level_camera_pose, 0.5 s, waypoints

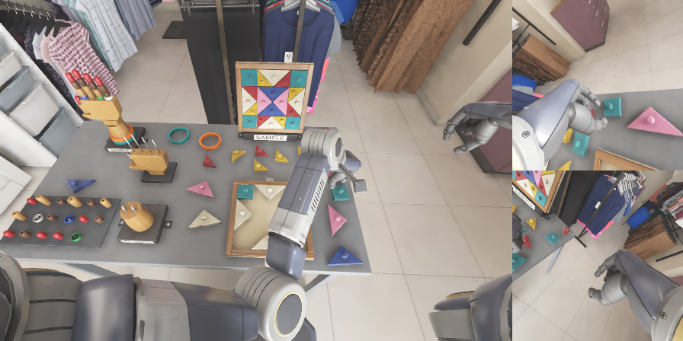R 472 396 361, 0 100 0, -14 0 99, 14, tips 15 26 125, 16 67 126, 6 44 74, -10 40 66, -21 40 59. L 238 550 344, 0 100 0, -87 -1 -49, 15, tips 15 -26 125, 15 -68 125, 6 -44 74, -10 -40 66, -21 -39 60. Base. Head 2 55. Camera 618, 0 82 57, 100 0 0
R618599340500600500486500599014t500500500i500500500m500500500r500500500l500500500 L560638336500600500413499451015t500500500i500500500m500500500r500500500l500500500 B500500500 E500500

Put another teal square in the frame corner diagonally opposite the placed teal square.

R618599340500600500486500599015i500499500 L566642336500600500402500480015r500500499 E497500
